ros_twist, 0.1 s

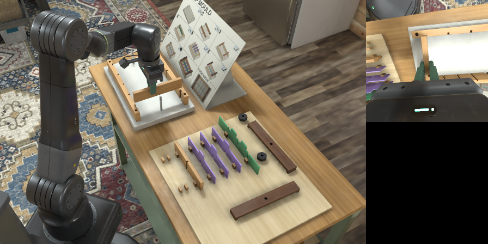R 536 -114 127, 0 0 -100, 74 67 0, 11. Base. Camera -395 -523 1084, 63 20 -75, 30 -96 -1

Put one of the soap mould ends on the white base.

twist: {linear: {x: -0.002, y: 0.000, z: -0.016}, angular: {x: 0.00, y: 0.00, z: 0.00}}
gripper: {position: 0.000}
cmd_vel: {linear: {x: 0.000, y: 0.000}, angular: {z: 0.00}}
